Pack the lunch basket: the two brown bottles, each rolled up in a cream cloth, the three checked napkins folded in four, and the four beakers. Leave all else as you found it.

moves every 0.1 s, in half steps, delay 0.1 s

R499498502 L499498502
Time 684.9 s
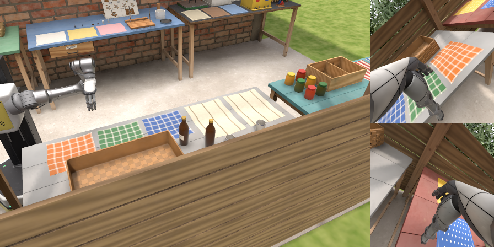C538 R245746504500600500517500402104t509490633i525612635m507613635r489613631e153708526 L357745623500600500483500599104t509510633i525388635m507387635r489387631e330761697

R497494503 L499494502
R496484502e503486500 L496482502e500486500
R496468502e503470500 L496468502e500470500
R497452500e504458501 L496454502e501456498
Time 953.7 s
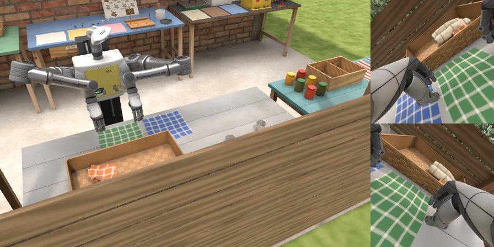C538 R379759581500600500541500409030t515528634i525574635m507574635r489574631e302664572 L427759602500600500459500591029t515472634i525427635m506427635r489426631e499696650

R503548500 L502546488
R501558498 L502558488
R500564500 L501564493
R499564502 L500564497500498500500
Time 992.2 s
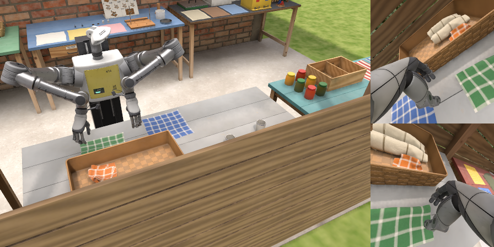C538 R362764564505599515468516406049t513518634i525583636m506584635r489584631e293666573 L427757592496599510459489591049t513482634i525416636m507416635r489416631e487668651

R514500517496534502500e555492494 L541478535494500498500
R517500517496534502500e556492495 L541478535495500496500
R517500517497534503500e558496494 L541478535495500496500
R519502518497534503500 L541478535495500496500
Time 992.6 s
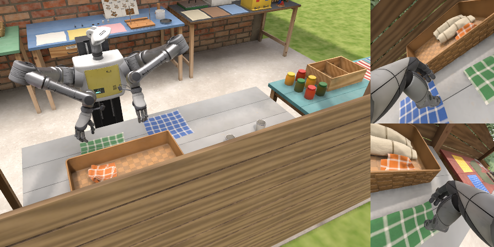C538 R365764567507599511446513417049t513518634i525583636m506584635r489584631e305665572 L435753599497600506459494591049t513482634i525416636m507416635r489416631e494667663

R519502518497534503500 L541480535496500499500
R521504518497532503500 L544482535496500499500
R523504519497532503500 L544482535497500497500e523502569
R524506518497534503500 L541482535497500497500
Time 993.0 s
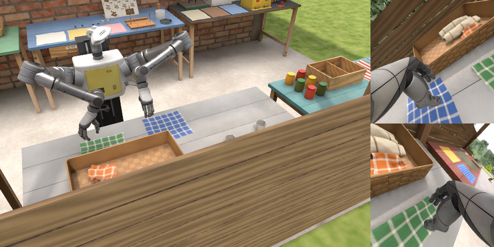C538 R370765570507600507428510432049t513518634i525583636m506584635r489584631e316665571 L445749605499600503459497591049t513482634i525416636m507416635r489416631e499668678

R524508518496534505500 L541482535497500497500
R526510516496534505500 L543484533
R527510518497532503500 L543486533498498499500
R521508512499526502500 L534488528498498499500
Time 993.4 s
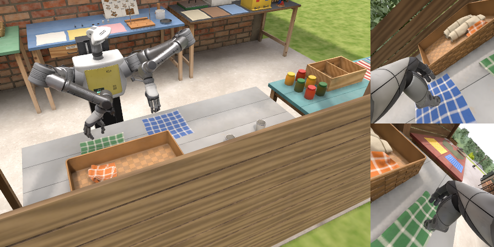C538 R376767573505600503413506451049t513518634i525583636m506584635r489584631e327668570 L454746612499600501459499591049t513482634i525416636m507416635r489416631e504670693

R514506509499518502500 L523492519
R505504504500510500500 L509494508
hold
hold
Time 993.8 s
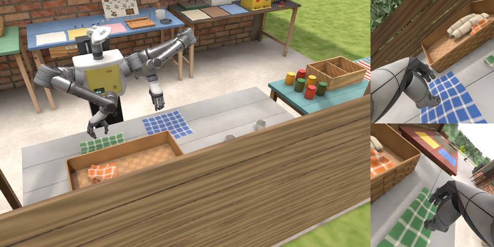C538 R378768575504600503409505459049t513518634i525583636m506584635r489584631e331670570 L457745614500600500458500591049t513482634i525416636m507416635r489416631e505672699

R499498502 L496498502
R499500502
R502510501497498503500
R503524500496496505500
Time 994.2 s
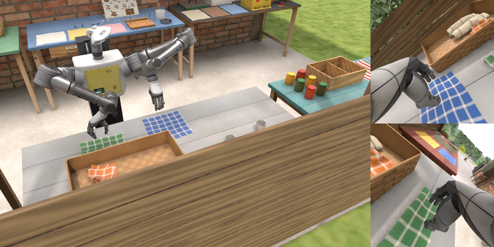C538 R378769574504600502409504459049t513518634i525583636m506584635r489584631e332670570 L457745615500600500458500591049t513482634i525416636m507416635r489416631e505672699

R503538500496494505500e537518500
R501550498496494505500e539528497
R500554500
R499552502
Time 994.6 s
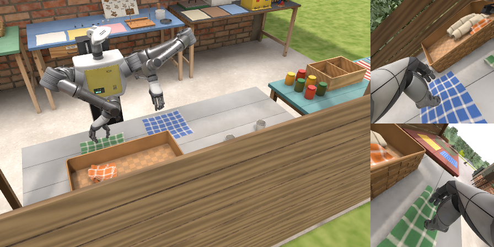C538 R379778574500600500411500455049t513518634i525583636m506584635r489584631e339675569 L457745615500600500458500591049t513482634i525416636m507416635r489416631e505672699

R497542500
R497530500
hold
hold
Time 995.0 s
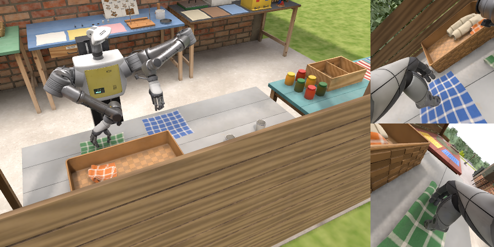C538 R379785574500600500410500455049t513518634i525583636m506584635r489584631e341680568 L457745614500600500458500591049t513482634i525416636m507416635r489416631e505672699

R499498502
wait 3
R494498500
hold
hold
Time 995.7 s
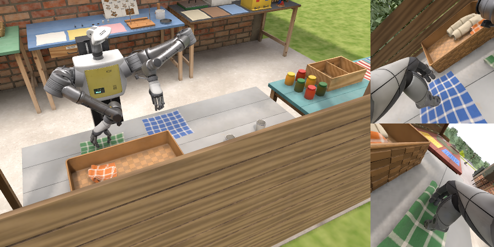C538 R378785574500600500411500455049t513518634i525583636m506584635r489584631e341680568 L457745615500600500458500591049t513482634i525416636m507416635r489416631e505672699

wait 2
R497502500
hold
R497502500
R499500502
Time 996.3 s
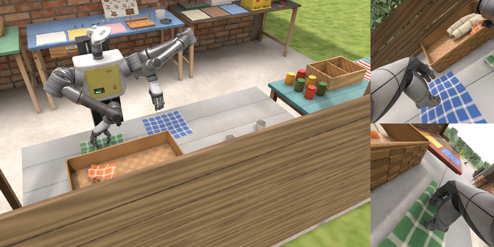C538 R378786574500600500410500455049t513518634i525583636m506584635r489584631e341680568 L457745615500600500458500591049t513482634i525416636m507416635r489416631e505672699

R499502502
hold
hold
R497500500
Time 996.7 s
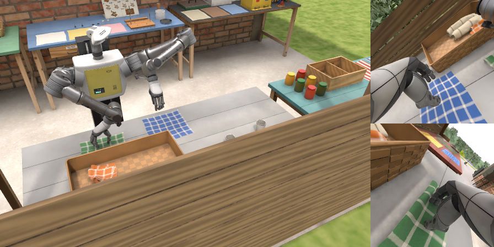C538 R378786574500600500410500455049t513518634i525583636m506584635r489584631e341681567 L457745615500600500458500591049t513482634i525416636m507416635r489416631e505672699

R497502500
hold
R499502502
hold
hold
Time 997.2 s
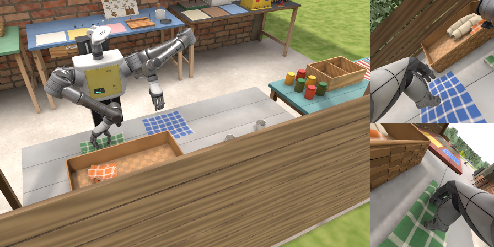C538 R378787574500600500410500455050t513518634i525583636m506584635r489584631e341681567 L457745615500600500458500591049t513482634i525416636m507416635r489416631e505672699

R497502500500500500500i500501499
hold
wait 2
Rt501504500i500497500m500497500r500497500
R497502503t501505500i500496500m500496500r500495500
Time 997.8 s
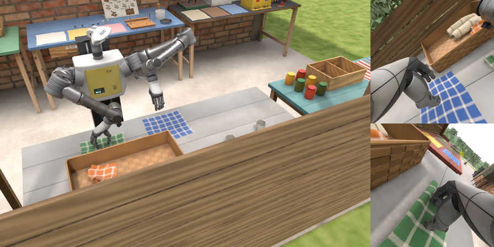C538 R378787574500600500410500455049t513518634i525584635m506583635r489584631e341681567 L457745615500600500458500591049t513482634i525416636m507416635r489416631e505672699

Rm500496500r500495500
Rt501505500i500496500m500496500r500495500
R497504500i500497501m500496501r500495500
Rt501504500i500497501m500496501r500495500
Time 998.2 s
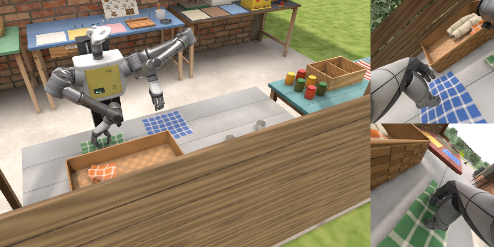C538 R379787574500600500410500455041t514522634i525579635m506578635r489577631e341681567 L457745615500600500458500591049t513482634i525416636m507416635r489416631e505672699

R497502500t501505500i500496500m500495500r500495500
Rt501505500i500495500m500495500r500495500
Rt501505500i500494500m500495500r500495500
Rt501505500i500495500m500495500r500495500
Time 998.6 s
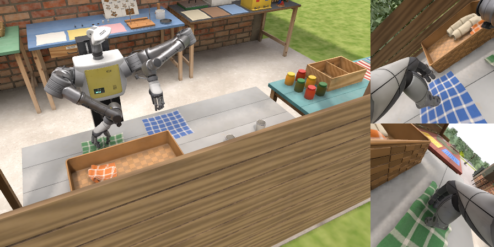C538 R378787574500600500410500455031t515526634i525574636m506573635r489570631e341681567 L457745615500600500458500591049t513482634i525416636m507416635r489416631e505672699

Rt501505500i500495500m500495500r500495500
Rt501505500i500495500m500495500r500495500
Rt501506500i500495500m500495500r500495500
Rt501506500i500494500m500495500r500495500
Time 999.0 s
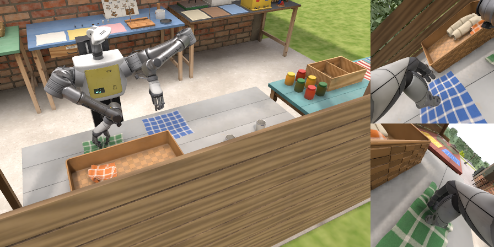C538 R379786574500600500410500455020t515531635i525567636m506566635r489564631e341681567 L457745615500600500458500591049t513482634i525416636m507416635r489416631e505672699

R497504500t501506500i500494500m500495500r500495500
Rt501506500i500494500m500495500r500495500
Rt501507500i500494500m500495500r500495500
R497502500t501507500i500494500m500495500r500495500
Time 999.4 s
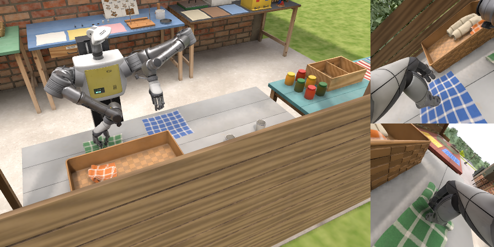C538 R379786574501600500410500455009t516535635i525561636m506560636r489558631e341681567 L457745615500600500458500591049t513482634i525416636m507416635r489416631e505672699

Rt501508499i500493499m500494499r500495500
R497504500t501509499i500493499m500494500r500495500
Rt501508499i500494499m500495500
Rt501504499i500497500m500499500
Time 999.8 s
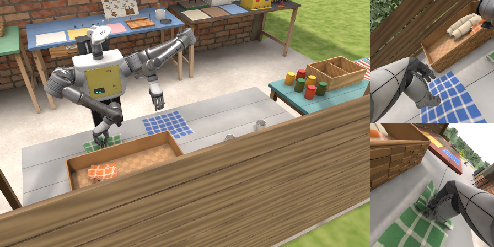C538 R379786574501600500410500455000t517540636i526555636m506555636r489552632e341681567 L457745615500600500458500591049t513482634i525416636m507416635r489416631e505672699

Rt502519494i497490496m500495497
Rt504532487i495483493m499491495
R496502502t506541480i494479490m499488494
Rt505541480
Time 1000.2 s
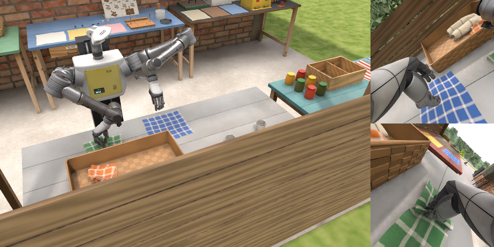C538 R379786574501600500410500455000t517540636i526552635m506554636r489551632e341681567 L457745615500600500458500591049t513482634i525416636m507416635r489416631e505672699

R497504500t505540480i493481491
Rt505540480m500489494
Rt505540480
R497502500t505540481
Rt505540480
R497504500t505540480
Rt505540480
Rt505540480
Rt505540480
Rt505540480
Rt505540480
R497502500t505540480
Rt505540480
R497504500t505540480
Rt505540480
Rt505540480
Rt505540480
Rt505540480
R497502500t505540480
Rt505540480
R497504500t505540480
Rt505540480
Rt505540480
Rt505540480
Rt505540480
Rt505540480
Rt505540480
R497500500t505540480
R497494500t505540480
R497486500t505540480
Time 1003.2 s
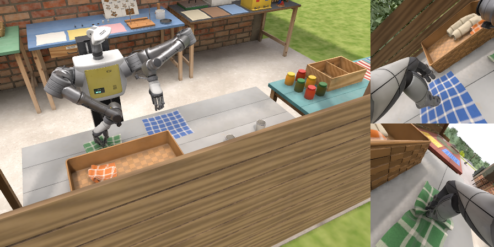C538 R379786574500600500410500455000t517541635i526553635m506554636r489551631e341681567 L457745615500600500458500591049t513482634i525416636m507416635r489416631e505672699

R496476502t505540480
R497472503t505540480
R497472503t505540480
R499472502t505540480
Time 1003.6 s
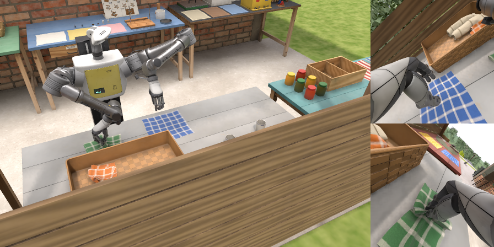C538 R378782574500600500410500455000t517541635i526553635m506554636r489551631e339678568 L457745615500600500458500591049t513482634i525416636m507416635r489416631e505672699

R497472500t505540480
R497474500t505540480
R497480500t505540480
R499488502t505540480
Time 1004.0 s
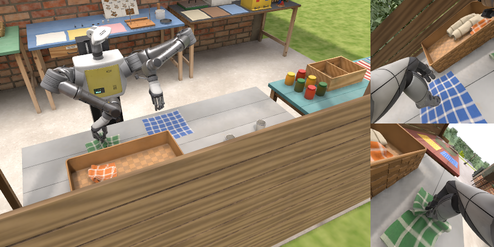C538 R378776574500600500410500455000t517541635i526553635m506554636r489551631e337674569 L457745615500600500458500591049t513482634i525416636m507416635r489416631e505672699

Rt505540480
Rt505540480
Rt505540480
Rt505540480
R497492500t505540480
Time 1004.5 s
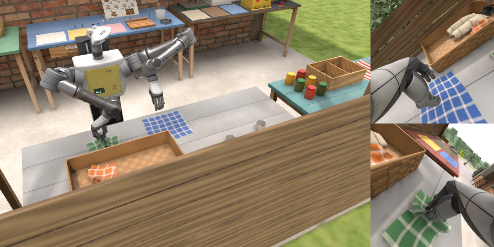C538 R378776574500600500410500455000t517541635i526553635m506554636r489551631e337674569 L457745615500600500458500591049t513482634i525416636m507416635r489416631e505672699

R497480500t505540480
R496464502501502498500t505540480
R497452503503502497500t505540480
R496444502504500495500t505540480
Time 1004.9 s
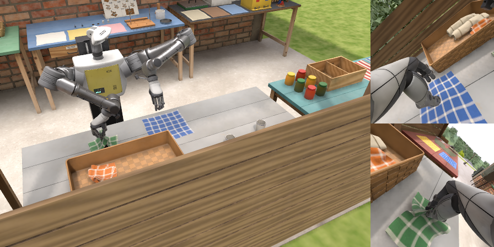C538 R378769574501600501410501456000t517541635i526553635m506554636r489551631e334670570 L457745615500600500458500591049t513482634i525416636m507416635r489416631e505672699

R497442500502500494500t505540480e468466513
R497442500502500494500t505540480
R498442499502500494500t505540480
R497444497505500494500t505540480
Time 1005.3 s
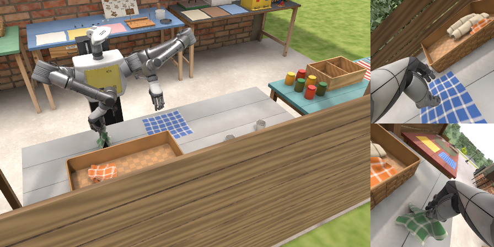C538 R378758574505600502410506456000t517541635i526553635m506554636r489551631e327664573 L457745615500600500458500591049t513482634i525416636m507416635r489416631e505672699

R497442495504502493500t505540480
R497444495504502493500t505540480
R498444493504502493500t505540480
R498444490504502493500t505540480e471480512
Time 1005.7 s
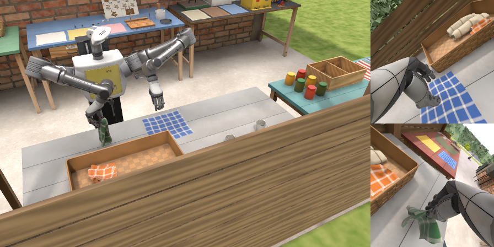C538 R379746573510599505410512457000t517541635i526553635m506554636r489551631e319659575 L457745614500600500458500591049t513482634i525416636m507416635r489416631e505672699

R499444489504502493500t505540480
R498444487504500493500t505540480
R498444487504502493500t505540480
R497446485502502491500t505540480
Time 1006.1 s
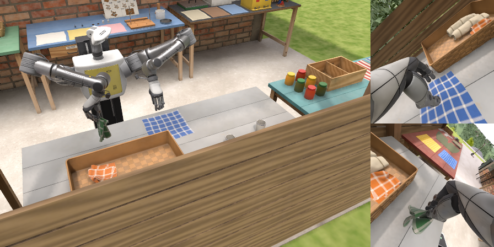C538 R379735570516598508411518459000t517541635i526553635m506554636r489551631e313656577 L457745615500600500458500591049t513482634i525416636m507416635r489416631e505672699

R499446483502502491500t505540480
R499452486504502493500t505540480
R498462490502502494500t505540480
R498478493501500496500t505540480
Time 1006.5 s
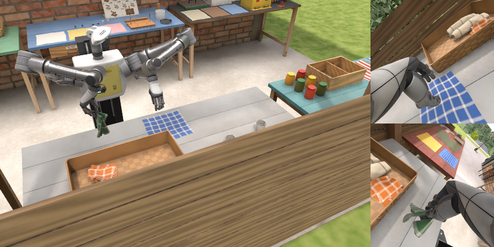C538 R379725567521597510411523460000t517541635i526553635m506554636r489551631e308654579 L457745615500600500458500591049t513482634i525416636m507416635r489416631e505672699

Rt505540480
Rt505540480
R499498502t505540480
Rt505540480
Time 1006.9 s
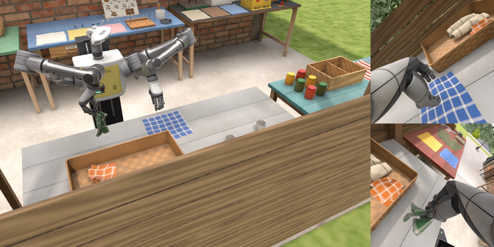C538 R379724567522597510411524460000t517541635i526553635m506554636r489551631e308654579 L457745614500600500458500591049t513482634i525416636m507416635r489416631e505672699

Rt505539480
Rt505539480
Rt505540480
Rt505539481 B500502500
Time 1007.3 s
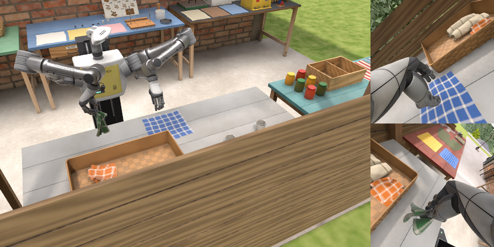C538 R379724567522597510411524460000t517541635i526553635m506554636r489551631e308654579 L457745614500600500458500591049t513482634i525416636m507416635r489416631e505672699

Rt505539481 B500510500
Rt505539481 B500522500
Rt505539481 B500535500
R508498506t505539481 B499546500
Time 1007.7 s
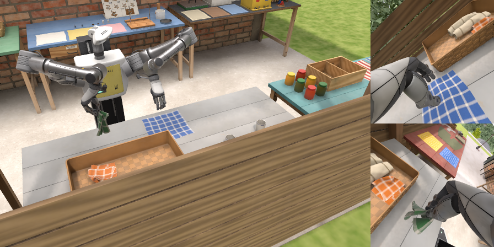C538 R386724569522597510412524460000t517541635i526553635m506554636r489551631e315654582 L463745617501600501458500591049t513482634i525416636m507416635r489416631e512672702

Rt505539481 B499555500
Rt505539481 B499562500
Rt505539481 B499566500
Rt505539481 B499568500
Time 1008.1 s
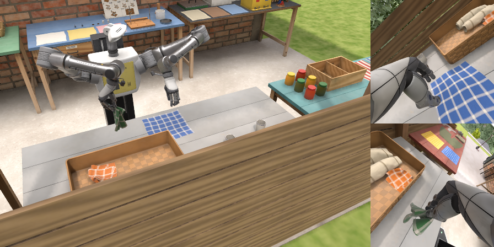C538 R409724580522597510412524460000t517541635i526553635m506554636r489551631e337654592 L486745628500600500458500591049t513482634i525416636m507416635r489416631e534672712

Rt505539481 B499568501
Rt505539481 B499566501
Rt505539481 B499560500
Rt505539481 B500552500
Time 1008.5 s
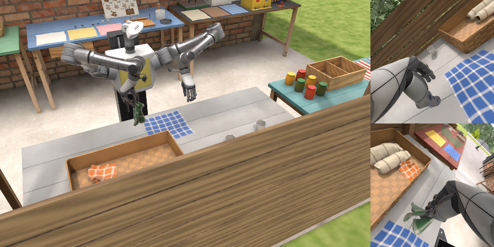C538 R434724592521597510411524460000t517541635i526553635m506554636r489551631e362654604 L511745640500600500458500591049t513482634i525416636m507416635r489416631e559672724

Rt505539481 B500543500
Rt505539481 B500532500
Rt505539481 B499519500
Rt505539481
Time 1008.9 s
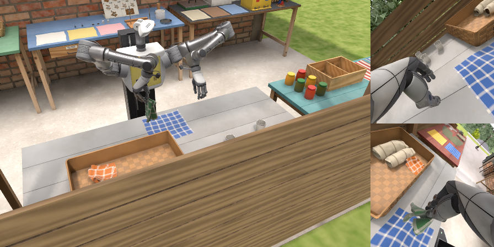C538 R447724598521597510411523460000t517541635i526553635m506554636r489551631e374654610 L524745646500600500458500591049t513482634i525416636m507416635r489416631e571672729

Rt505539481
Rt505539481
Rt505539481
Rt505539481
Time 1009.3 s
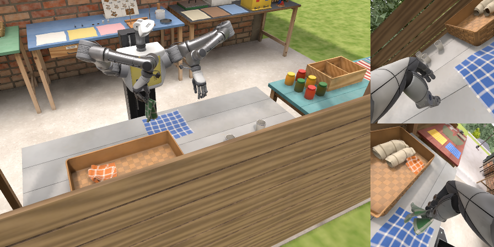C538 R446724597522597510412524460000t517541635i526553635m506554636r489551631e374654610 L523745645500600500458500591049t513482634i525416636m507416635r489416631e571672730

Rt505539481
Rt505539481
Rt505539481
Rt505539481
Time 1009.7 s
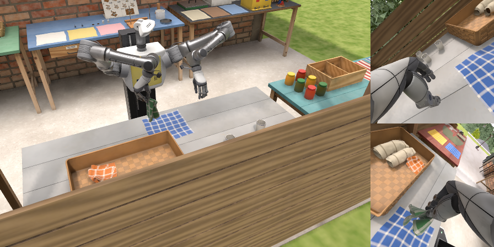C538 R446724598522597510412524460000t517541635i526553635m506554636r489551631e375654610 L524745646500600500458500591049t513482634i525416636m507416635r489416631e571672730

Rt505539481
Rt505539481
Rt505539481
Rt505539481
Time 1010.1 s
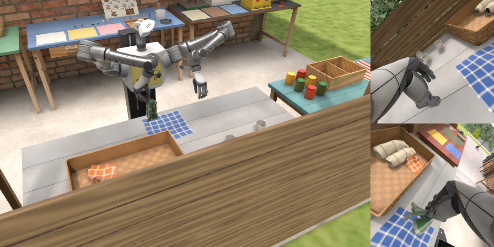C538 R446724598522597510412524460000t517541635i526553635m506554636r489551631e375654610 L524745646500600500458500591049t513482634i525416636m507416635r489416631e571672730

Rt505539481
Rt505539481
Rt505539481
Rt505539481
